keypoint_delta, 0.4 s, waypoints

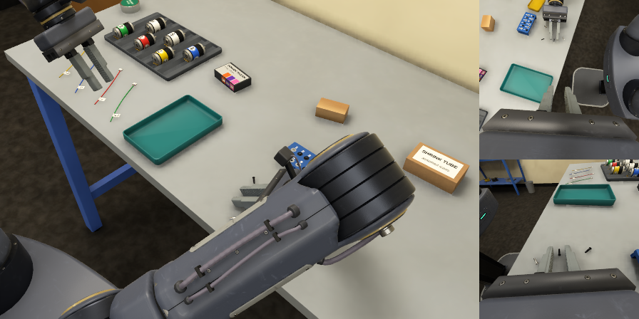R 2 725 607, -74 52 44, 51 0 86, 22. L -264 525 726, 46 84 -28, -53 0 -85, 22. Camera 740, 0 71 70, 100 1 0

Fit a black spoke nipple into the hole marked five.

R499500499512500520489500482 L500500500
